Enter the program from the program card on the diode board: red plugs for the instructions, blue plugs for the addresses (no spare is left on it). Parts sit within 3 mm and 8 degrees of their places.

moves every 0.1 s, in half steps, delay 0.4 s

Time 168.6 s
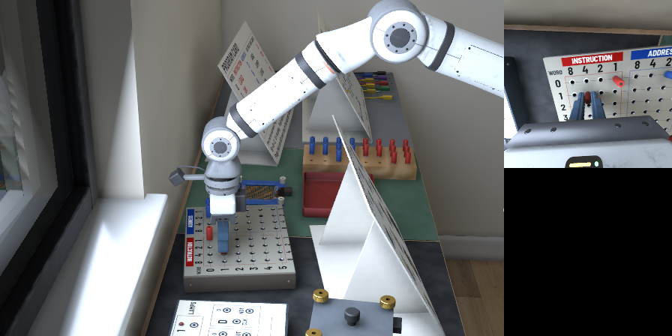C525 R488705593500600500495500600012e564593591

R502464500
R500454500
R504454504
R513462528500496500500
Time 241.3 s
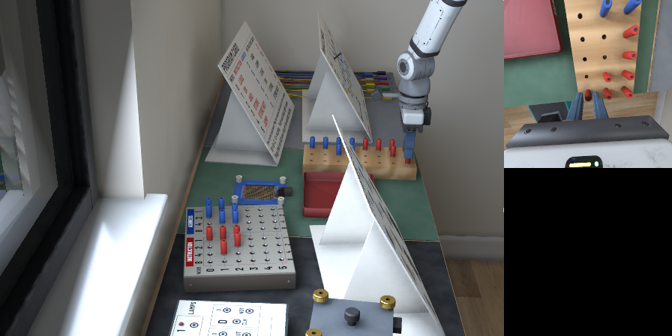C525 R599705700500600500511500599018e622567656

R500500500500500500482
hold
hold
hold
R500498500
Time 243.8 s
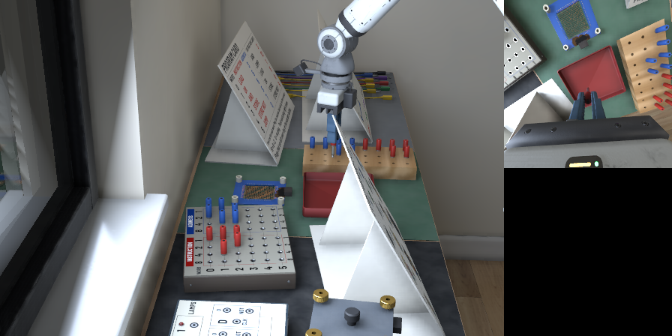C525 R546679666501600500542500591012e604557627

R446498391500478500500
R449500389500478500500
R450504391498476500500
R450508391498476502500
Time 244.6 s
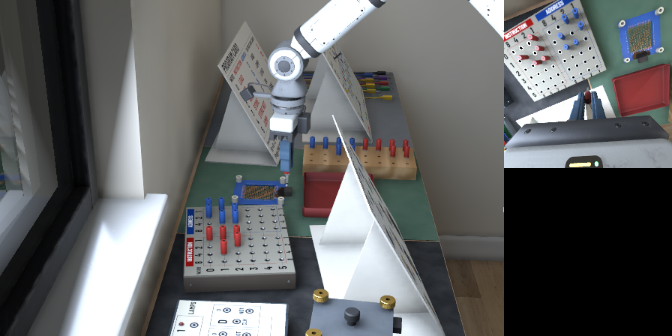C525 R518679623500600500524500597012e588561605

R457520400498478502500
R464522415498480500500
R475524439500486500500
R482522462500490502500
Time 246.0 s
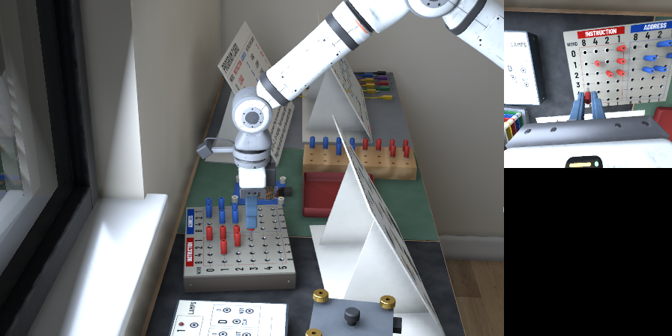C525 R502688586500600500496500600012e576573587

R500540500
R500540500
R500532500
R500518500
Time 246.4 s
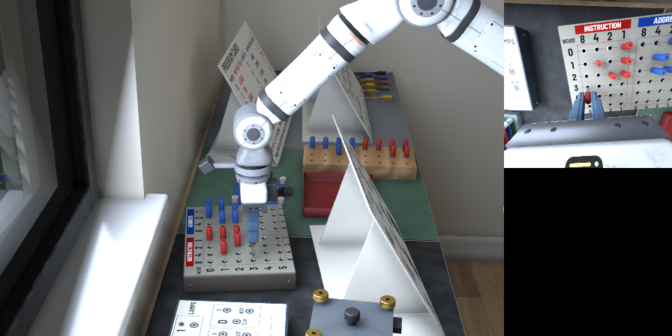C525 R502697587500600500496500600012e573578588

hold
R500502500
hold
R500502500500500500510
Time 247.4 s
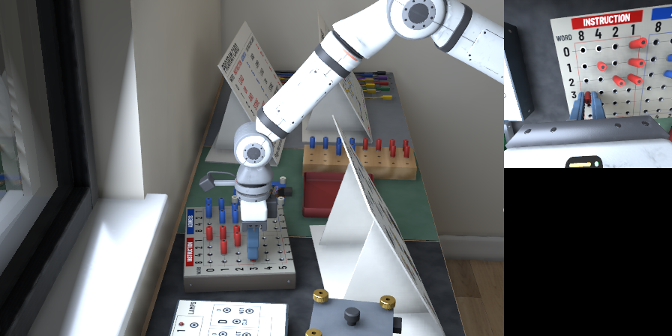C525 R503705587500600500496500600019e570582588

R502456500
R502454502
R506454521
R513452546
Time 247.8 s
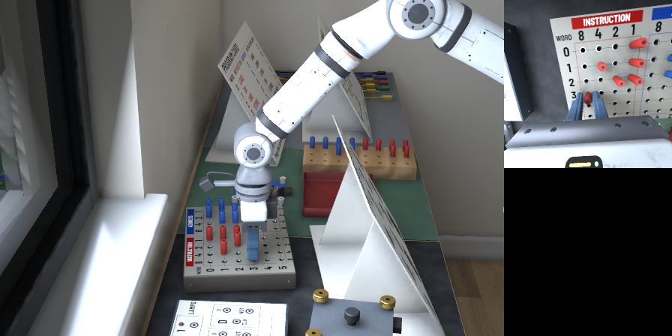C525 R502704587500600500496500600018e571580588

R522454573
R528458592
R529462600
R530464602500498498500
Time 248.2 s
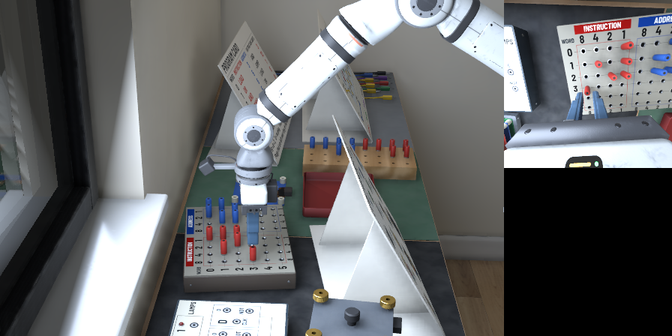C525 R503696588500600500496500600018e574576588

R532466602
R532468604
R534472605
R536478605
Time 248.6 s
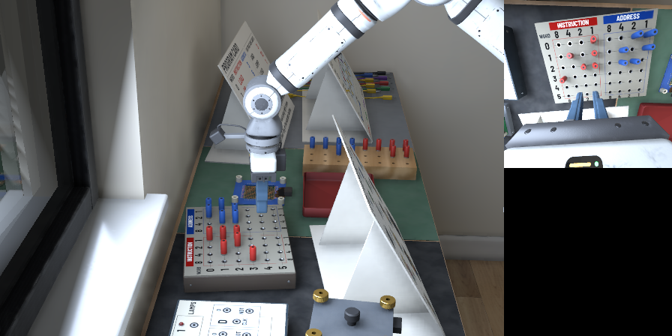C525 R508687605499600500496500600018e580569597

R542490604502502500500
R544500604
R547510600502504500500
R547516600500506500500
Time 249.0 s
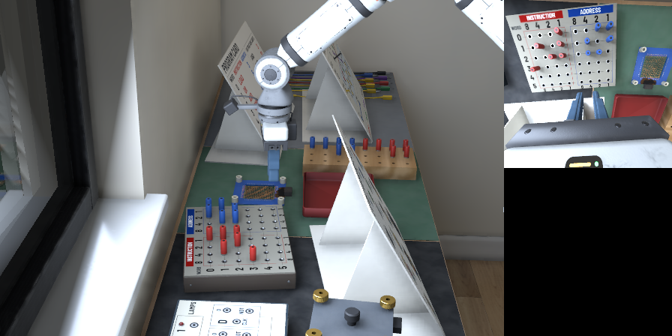C525 R515680628500600499495501600018e587563610

R549520598500506500500
R549522600500506500500
R551522599502506498500
R551524599502506498500
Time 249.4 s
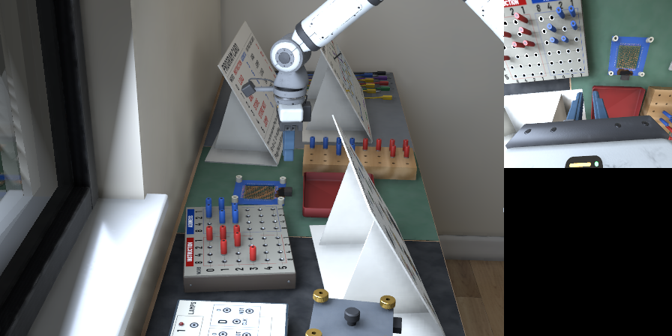C525 R525680649500600500497500600018e591563620

R551524599502506500500
R549522598500506500500
R549522598500506500500
R549522598500506500500
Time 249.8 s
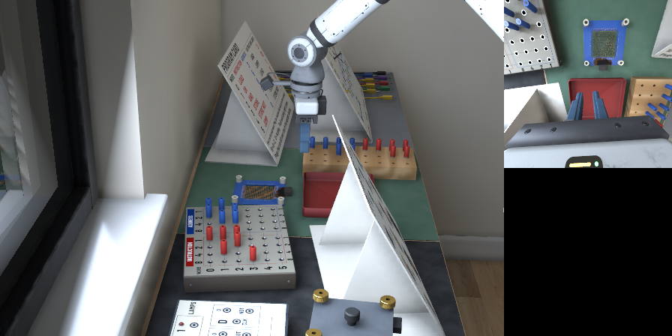C525 R533684667500600499501501600018e594565629

R551524597502506500500
R551524597502506500500
R546526588
R540528575500504500500
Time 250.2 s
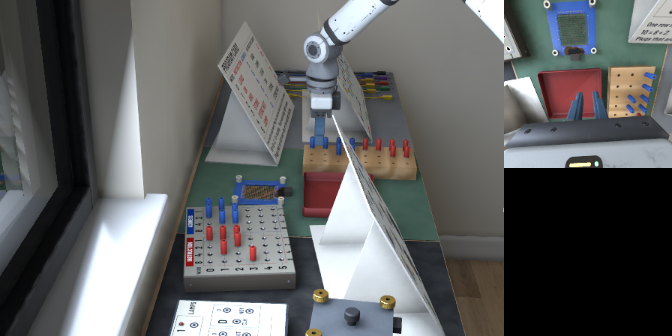C525 R544689687500600499505501600018e598570640

R528526554
R516522532502504498500
R508514515502502498500
R502506504
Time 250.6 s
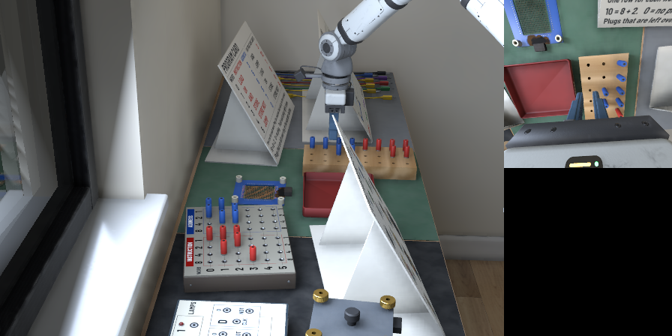C525 R555695708500600500509501600018e603579654

hold
hold
R500510500
R500522500
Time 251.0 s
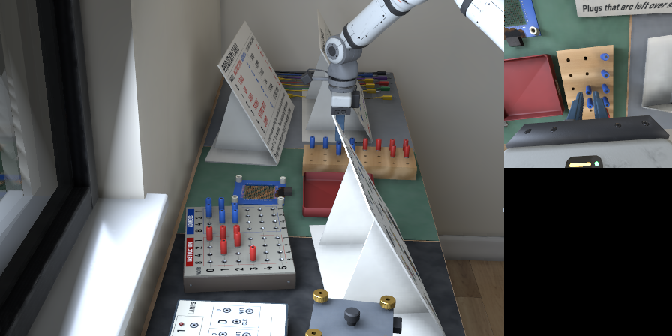C525 R558699714500600500511500599018e603582657

R500530500
R498532500
R500526500
R500520500
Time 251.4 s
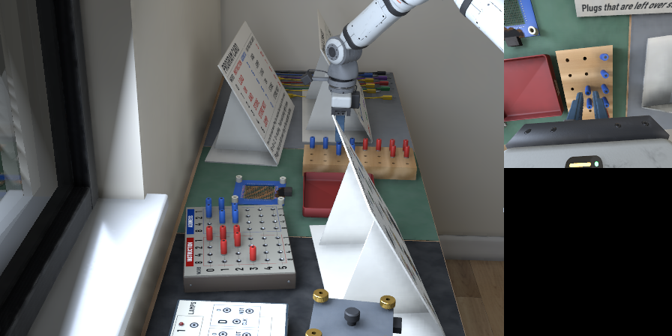C525 R558700714500600500511500599018e603583657

hold
hold
hold
R500500500
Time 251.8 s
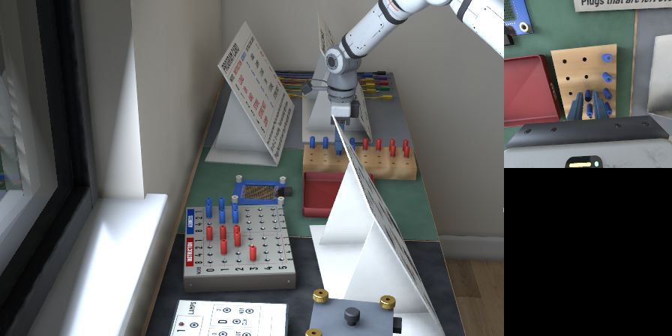C525 R558706714501600500511500599018e602586659

R500500500500500500482
hold
hold
hold
hold
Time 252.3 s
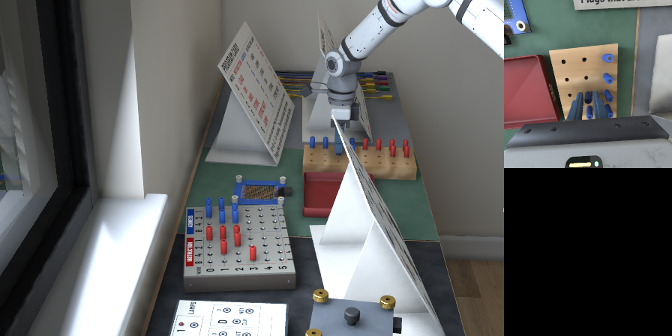C525 R558707714500600500511500599018e601587659

hold
R500496500
R500476500
R500452500
R500426500
R499416494
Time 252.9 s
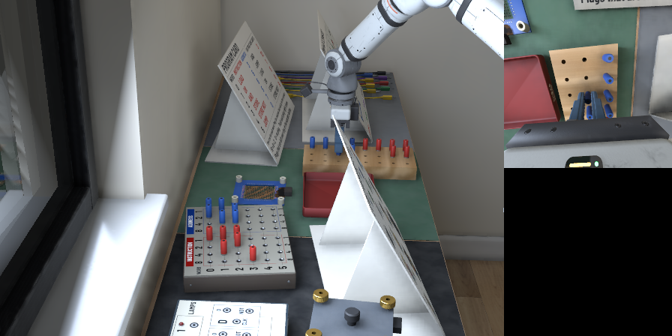C525 R558707714501600500511500599012e601587659

R483420470500498500500
R465436441500496500500
R447460417498494500500
R439480404498494500500
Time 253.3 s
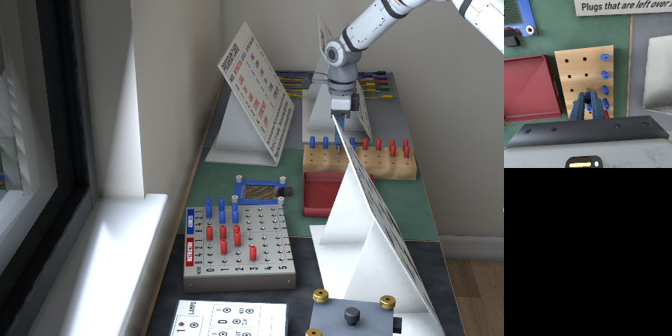C525 R558698714500600500511500599012e603582656

R435494400498494500500
R433498398500494500500
R433498398500494500500
R433498398500494502500
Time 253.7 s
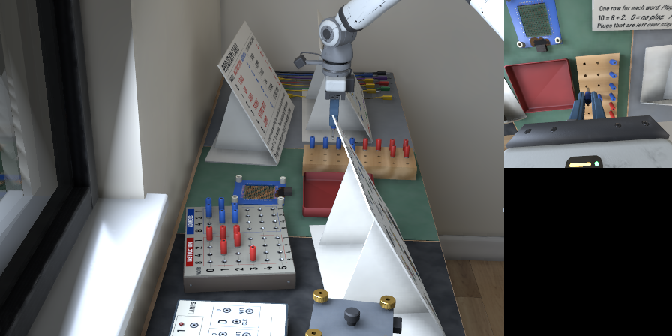C525 R551685704500600500508500600012e603572648

R435498398498494502500
R435498400
R435498400500496500500
R433500398500494500500
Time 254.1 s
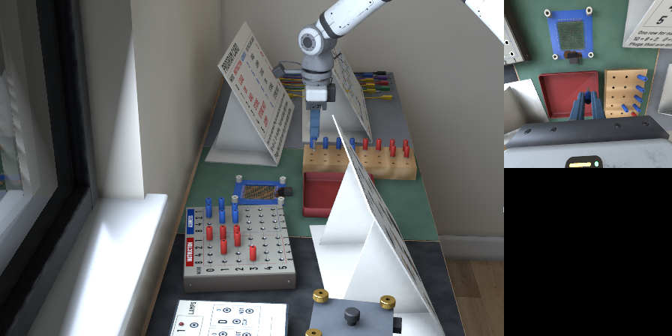C525 R536684681501600501504499600012e594569634

R433498398500494500500
R435498398498494500500
R437500398
R439504398500496502500
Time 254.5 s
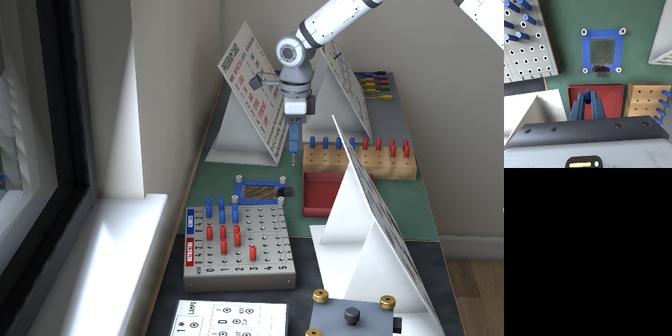C525 R525684663500600500501500600012e589568627

R446508409500498502500
R455512422
R468516446
R480518467
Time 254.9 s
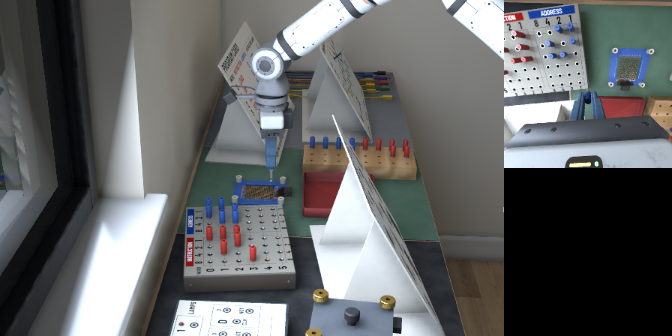C525 R510684640501600500497500600012e581572613

R494512485
hold
hold
hold
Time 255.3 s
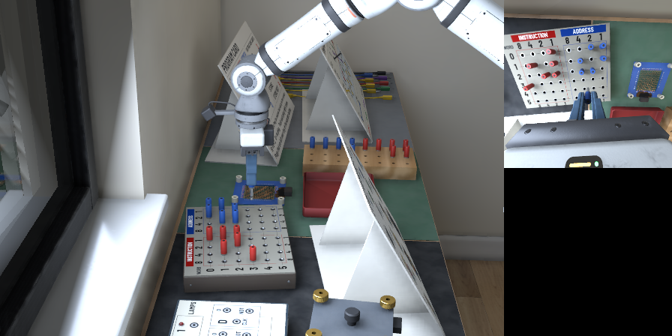C525 R501686626500600500496500600012e577575608

hold
hold
R500526500
R498550498
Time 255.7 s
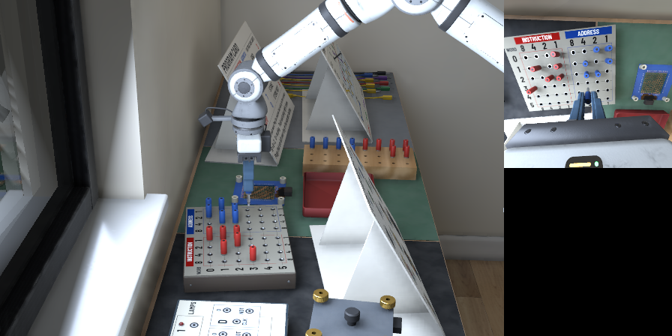C525 R501688624500600500496500600012e576576607

R498556498
R498542500
R502538500
R500540500
R500538500
